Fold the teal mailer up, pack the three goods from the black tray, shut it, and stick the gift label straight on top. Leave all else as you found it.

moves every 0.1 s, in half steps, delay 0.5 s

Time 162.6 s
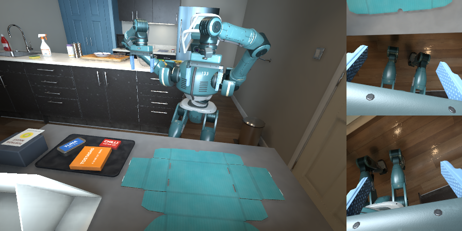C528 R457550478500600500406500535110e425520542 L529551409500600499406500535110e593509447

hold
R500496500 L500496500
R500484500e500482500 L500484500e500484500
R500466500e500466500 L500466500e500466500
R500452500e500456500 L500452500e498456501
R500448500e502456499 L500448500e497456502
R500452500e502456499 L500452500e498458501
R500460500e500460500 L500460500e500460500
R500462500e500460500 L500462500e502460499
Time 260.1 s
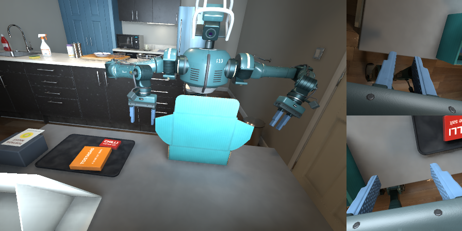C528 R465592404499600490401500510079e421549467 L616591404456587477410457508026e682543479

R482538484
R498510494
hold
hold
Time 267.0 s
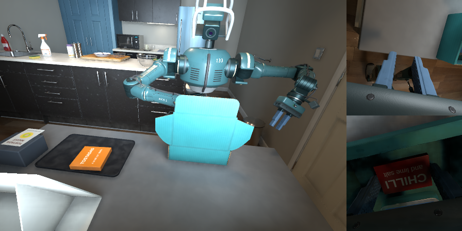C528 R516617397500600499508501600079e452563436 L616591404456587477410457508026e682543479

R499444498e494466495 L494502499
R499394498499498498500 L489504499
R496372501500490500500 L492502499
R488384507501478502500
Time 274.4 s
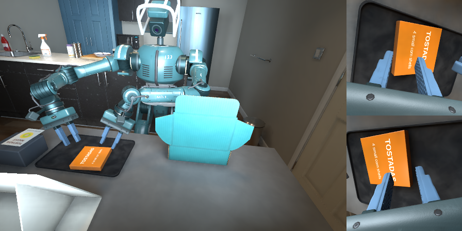C528 R404601376540589476408539490036e360559461 L439603375459588476409460510036e529559420

L499500498
hold
hold
R512514493 L494516502502502499500
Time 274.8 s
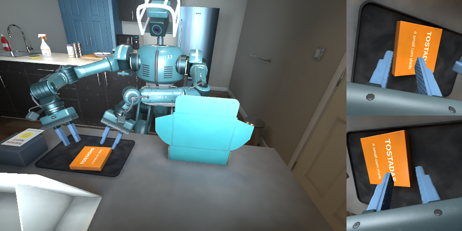C528 R404601376540589476408539490036e360559461 L439604375459588475409460510036e529560420

R523528484 L490532503
R523538484 L491542502502502499500
R515538491 L494542499499502498500
R509540495 L496540501
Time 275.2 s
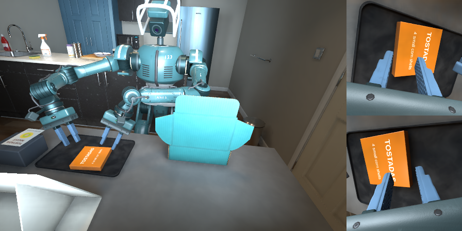C528 R404601376540589476408539490036e360559461 L439604375459588475409460510036e529560420

R506542498e504510499 L496538501
R510528500 L490524500
R514506499 L484508499
R517498499 L481500502
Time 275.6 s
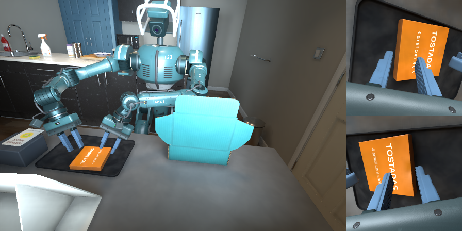C528 R408606374540589476408539490036e363561458 L437609375459588477409460510036e527562421

R517500499 L483498501
R513500500 L489498499
hold
hold
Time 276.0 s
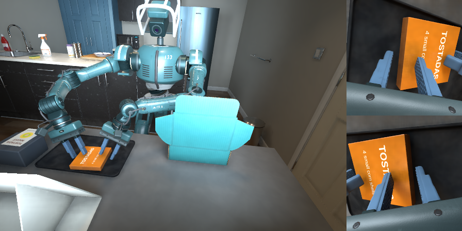C528 R410614373540589476408539490036e364563457 L435617375459588477409461511036e525566422

hold
R506500501 L494500502
hold
R507500499 L493500501
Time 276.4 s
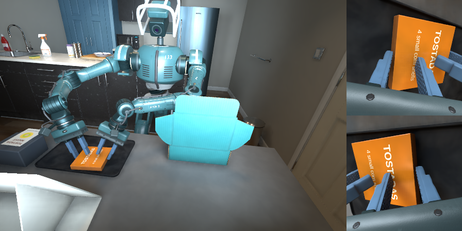C528 R413614373540589476408538490037e365564456 L433617375460589477408461511037e521565423

hold
L494500502
hold
R507496502 L494494502
R506472501 L494472502
R507448499 L494446502e507470492
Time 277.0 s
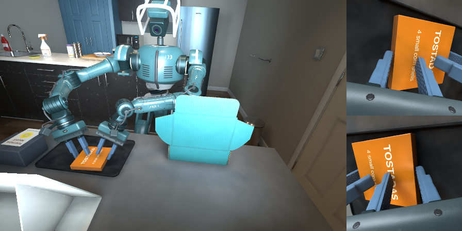C528 R413614373539589476408538491038e365564456 L432617375460589476408462511038e521565423

R507434499 L495432504
R508432501 L496432505
R516432508500500497500 L503432510
R529436515 L515434516
R549450527499500498500 L538450529501504504500
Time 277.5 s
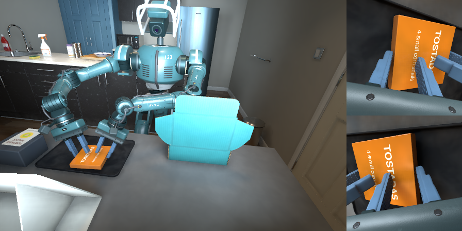C528 R413610373539589476408538491038e365563456 L432613375460589476408462511038e521564423

R568470538499502498500 L555470541
R577486544e498494501 L564488546501504502500e582500497
R580494547500502497500e502494496 L567494550501506502500
R579496550 L568498551501506502500
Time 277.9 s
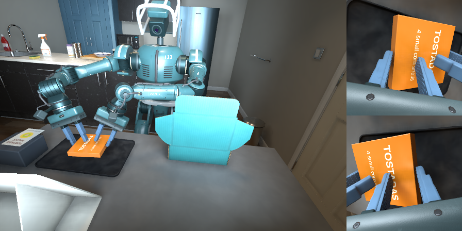C528 R414597374539589476408538491038e364558456 L434599376460589476408462511038e523557421

R579498550500502497500 L568500551
R581496548 L567500550501504502500
R582498550500502497500 L568498551501506502500
R581498548 L568498551
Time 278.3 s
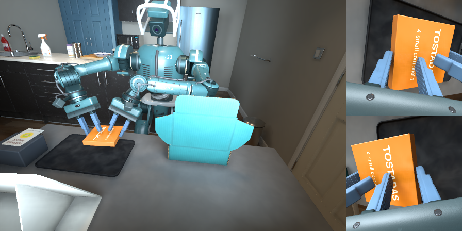C528 R427591382538589475408538492038e363555456 L447594384460588477409461512038e537556419

R581496548498502497500 L568500551501506502500
R581496548498502497500 L568500551e575500535
R577496547 L564498549502504503500e572496537
R551498529500500497500 L537500532502504503500
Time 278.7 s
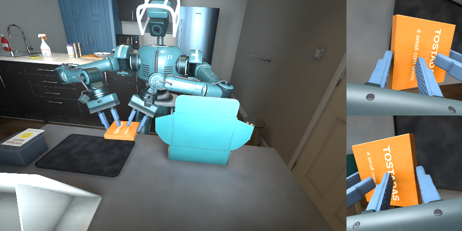C528 R443591393538589475408538495038e365556454 L462593394459588477409461515038e555558422

R523498510
L494500505
R507498499499500496500
hold
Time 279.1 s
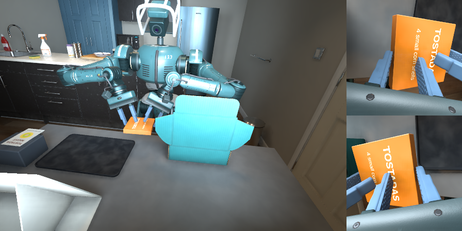C528 R458591403537589473407537496038e370556449 L478593404459588478409462517038e571558429

hold
hold
hold
B499502500
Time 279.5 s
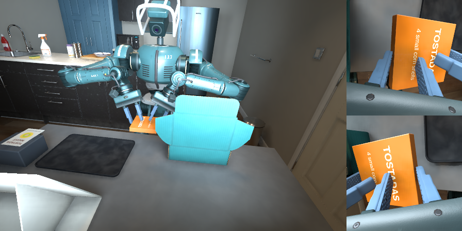C528 R462591406537589474407537497038e373556447 L481593406458589479409461517038e577558432

B499504500
B499505500
B499506500
B498508500
B497509500
B497509500
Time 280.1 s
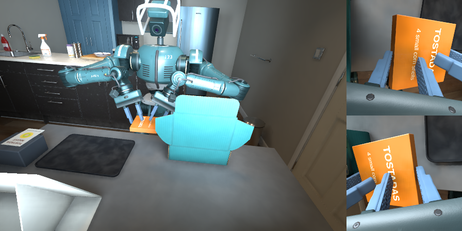C528 R463591406537589473407538497038e373557447 L482593407459589479409462517038e577558432

B498510500
B498510500
R507498499 B498510500
B497509500
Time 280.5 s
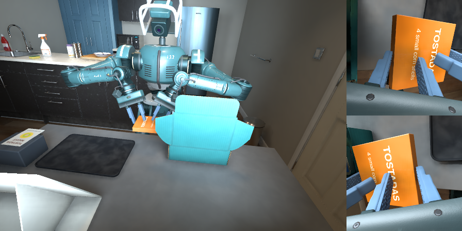C528 R465591406537589473407538497038e376557447 L484593407459589479409462517038e580558432

B497509500
B498508500
B499507500
B499506501
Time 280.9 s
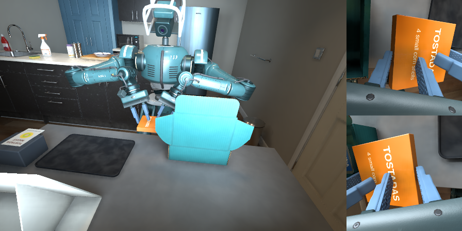C528 R470591407537589473407538497038e380557448 L489593408459589479409461517038e584558433

B498505500
hold
B500501500
B500501501
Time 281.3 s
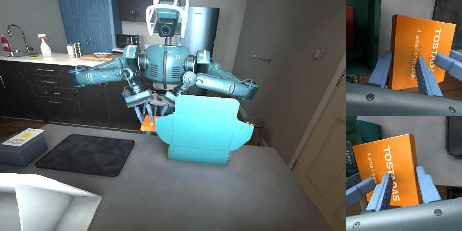C528 R473591408537589473407538497038e384557449 L493593408458589479409461517038e588558434

B500502500
B499503500
B499505500
B498507500
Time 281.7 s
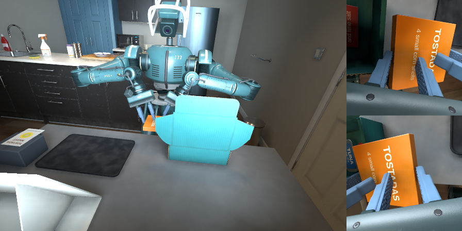C528 R476591408537589473407538497038e386557449 L495593409458589479409461517038e590558434

B498508500
B498508500
B498509500
B497509500
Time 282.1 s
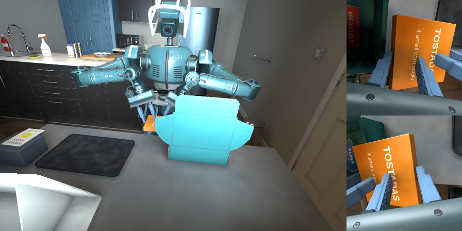C528 R477591408537589473407538497038e387557449 L496593409459589479409462517038e591558434

B497510500
B497510500
B498510500
B498509500
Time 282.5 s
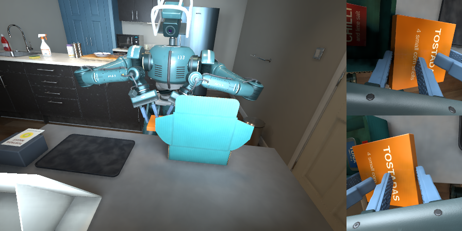C528 R480591409537589473407538497038e390557449 L499593409459589479409461517038e594558435

B498508500
B498507500
B499506500
B499505500
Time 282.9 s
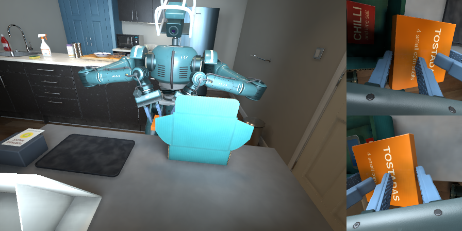C528 R484591410537589473407538497038e395557450 L504593410458589479409461517038e598558436

hold
B499501500
B500501500
B500502500
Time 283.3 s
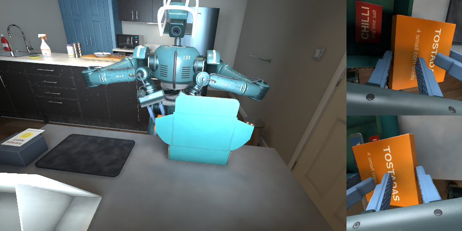C528 R488591410537589473407538497038e398557451 L507593411458589479409461517038e602558436

B499503500
B498505500
B498507500
B498508501
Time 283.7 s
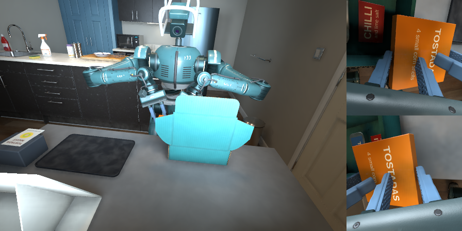C528 R489591410537589473407538497038e400557451 L508593411459589479409461517038e603558437

B498508501
B498509500
B498510500
B497510500
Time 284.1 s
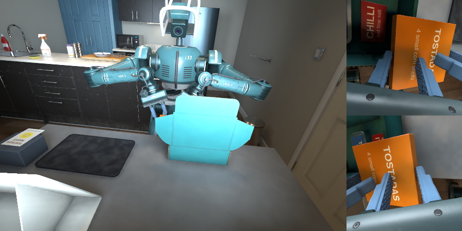C528 R491591411537589473407538497038e401557451 L510593411459589479409462517038e605558437

B497510500
B498509500
B498509500
B498508500
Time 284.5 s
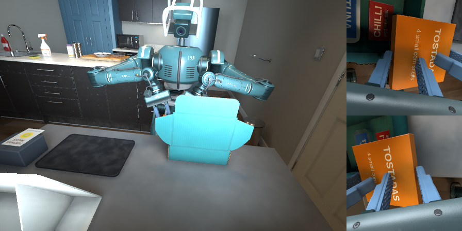C528 R495591411537589474407538497038e405557452 L514593412459589479409462517038e609558437

B498507500
B498506500
B499504500
B500503500
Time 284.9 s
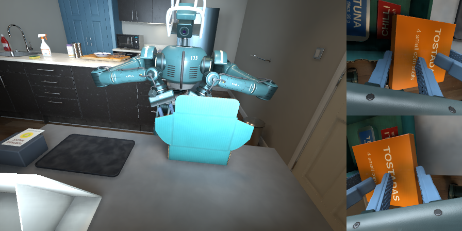C528 R499591412537589474407538497038e409557452 L518593413459589479409461517038e613558438

hold
hold
B499502500
B498504500
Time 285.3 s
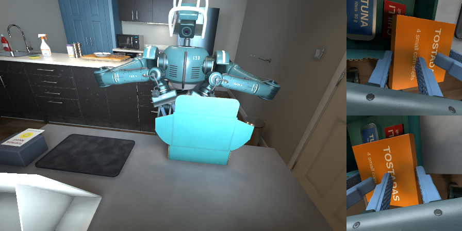C528 R502591413537589474407538497038e412557453 L521593413459589479409461517038e616558439

B498505500
B499506500
B498508500
B498509500
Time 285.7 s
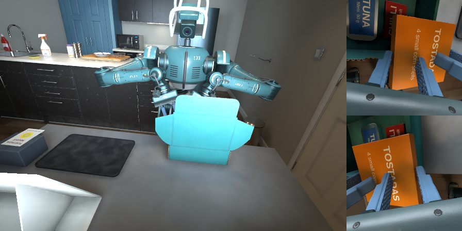C528 R502591412537589474407538497038e413557453 L522593413459589479409461517038e617558439

B498509500
B498510500
B497510500
B497510500
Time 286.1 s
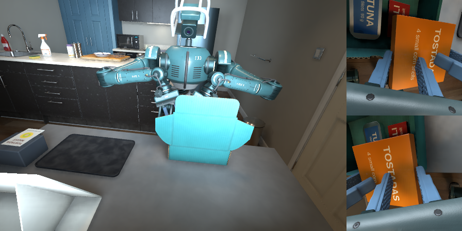C528 R505591413537589474407538497038e415557453 L524593414459589479409462517038e619558439

B497509500
B498509500
B498508500
B498507501
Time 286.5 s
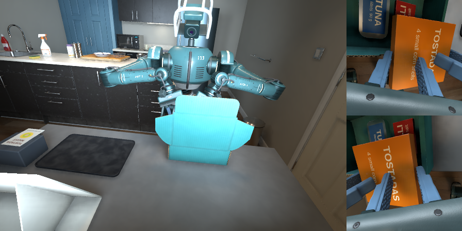C528 R509591413537589474407538497038e419557454 L528593414459589479409462517038e623558440

B499505501
B499504500
hold
B500501500
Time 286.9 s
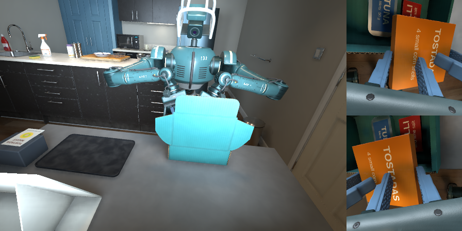C528 R513591414537589474407538497038e424557455 L532593415459589479409461517038e627558441

B500502500
B499503500
B498505500
B498507500
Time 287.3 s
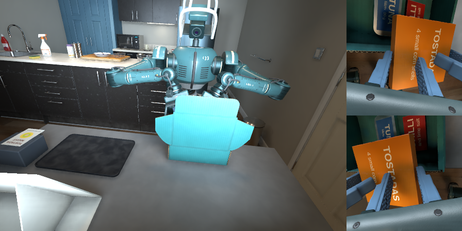C528 R516591415537589474407538497038e426557455 L535593415459589479409461517038e630558441

B498508500
B498509500
B498509500
B498510500
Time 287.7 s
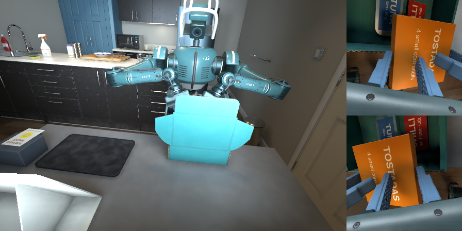C528 R517591415537589474407538497038e427557455 L536593416459589479409461517038e631558441

B498509500
B498508500
B498506500
B498505500
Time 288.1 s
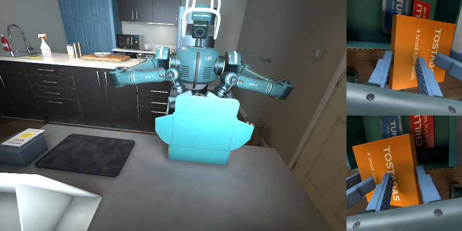C528 R520591416537589474407538497038e430557456 L539593416459589479409462517038e634558442

hold
hold
hold
R504500469 L491500472
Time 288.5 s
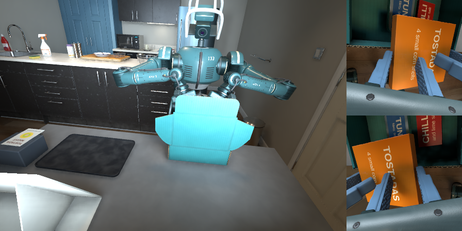C528 R524591416537589474407538497038e434557456 L543593417459589479409461517038e638558442

R503500439 L489500443
R501500426 L487500429
R499500427 L486500430
R500506429 L487504431
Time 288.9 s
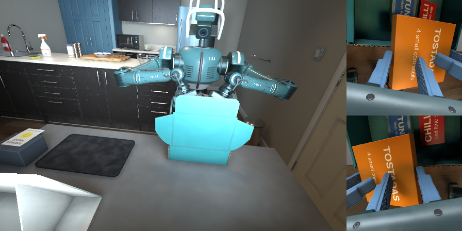C528 R525591416537589474407538497038e436557457 L544593417459589479409461517038e639558443

R501516436 L488516439
R504540459 L490540462
R506560485 L492560486
R507564499e502526506 L493564501e499524506
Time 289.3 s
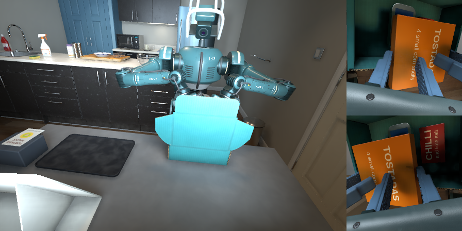C528 R524591404537589474407538497038e438557455 L543593405459589480409461516038e636558441

R506558501 L494558502
R506546501 L494546502
R506534501 L492534503
R507518502 L492518503
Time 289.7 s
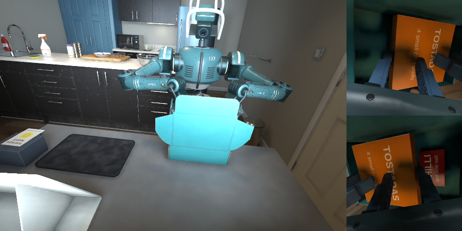C528 R523597393537589474408538497038e443559452 L542600394458589480409461517038e632560439

L494506502
hold
hold
R494488502 L507488502
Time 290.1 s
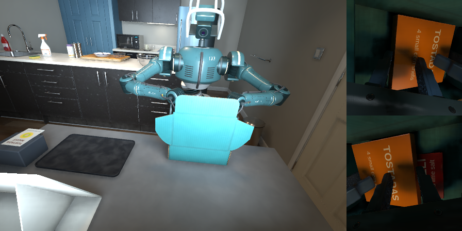C528 R523608393538589473408538497038e443564454 L542611394458589480409461517038e632564440

R481466505 L520466502500504503500
R474426505500498500500 L527426502498504501500
R472398507498492501500 L528398503497510500500
R461396502491468502500 L536396495489532499500
R446410496484442505500 L548408483481556495500
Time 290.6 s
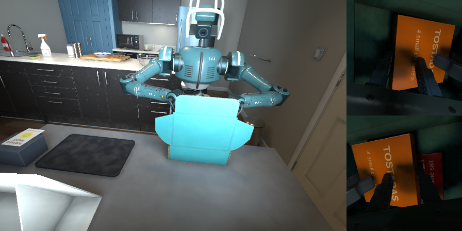C528 R523610393537589473408538497038e443565454 L542612394458589479409461517037e631565440

R438424492481428508500 L556422477475570494500
R438436492479426509500e478470514 L554436475474574495500
R437438491478424507500e485470509 L556440474474576495500
R436438489476422508500 L556438474474578495500
